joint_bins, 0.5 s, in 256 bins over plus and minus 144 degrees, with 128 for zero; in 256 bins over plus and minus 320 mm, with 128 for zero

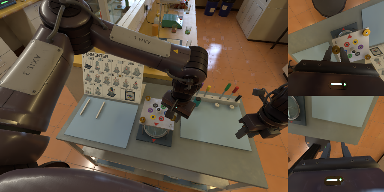R joints 120 59 -124 115 -76 10 122, 430 -282 271, 0 0 -100, 36 -93 0, 34. L joints 107 9 -109 98 -72 14 158, 434 -15 260, 0 1 -100, 33 94 1, 26. Torso joints 825. Base. Camera 129 18 750, 60 19 -78, 29 -96 0

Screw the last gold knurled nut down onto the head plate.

128 128 128 128 128 128 128 80 126 127 127 127 129 127 129 0 128 128 128 128
